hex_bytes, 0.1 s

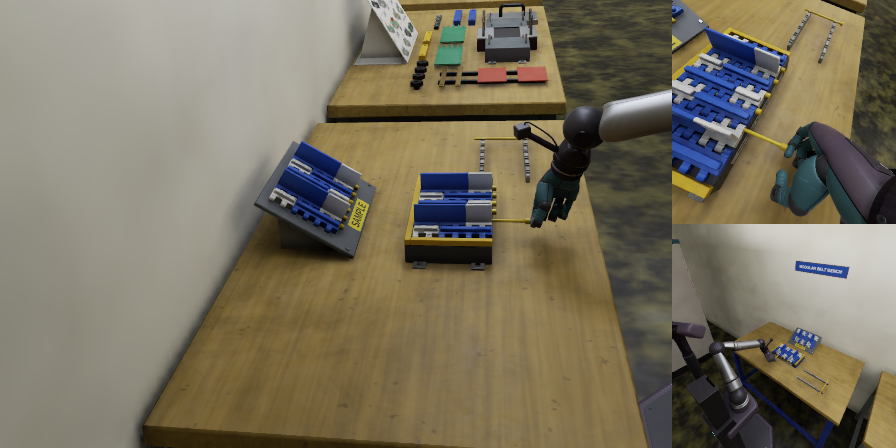R 326 723 1349, -38 88 -29, 17 37 91, 9, tips 17 30 106, 17 65 108, 6 43 74, -10 41 66, -22 39 59. Base. Camera 766, -3 45 89, 100 8 0

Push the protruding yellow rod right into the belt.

89B7F6830800800800E75800800800800800800800800800800800800800800800800800800
